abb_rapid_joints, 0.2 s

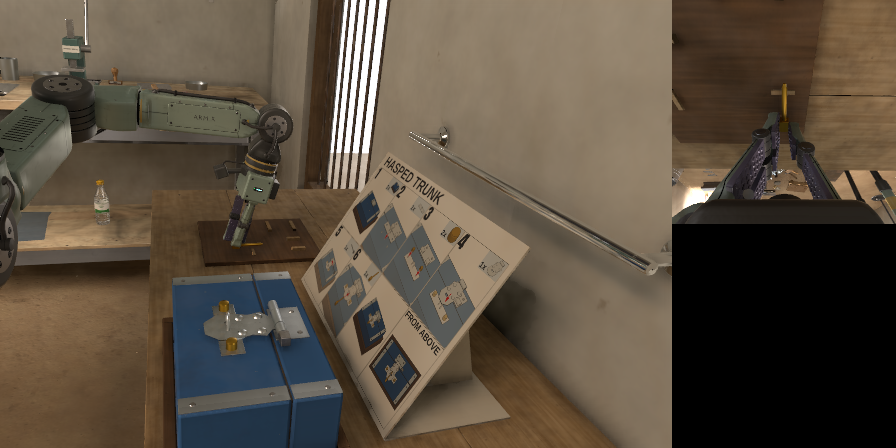R joints -82 105 94 89 -107 -102 -6, 603 339 851, -27 0 -96, 1 -100 0, 11. Torso joints 590. Base. Camera 463 -650 1298, 31 87 -38, 95 -30 10
MoveAbsJ [-82.4,105.2,93.9,89.1,-106.7,-101.9,-6.1], vmax, fine, tool0;
g_MoveTo 10.9;
Set_torso [589.8];
Set_base [0.0,0.0,0.0];

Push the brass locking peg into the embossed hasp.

MoveAbsJ [-86.5,107.1,89.7,97.5,-107.2,-99.8,-10.9], vmax, fine, tool0;
g_MoveTo 0.0;
Set_base [0.0,0.1,0.0];
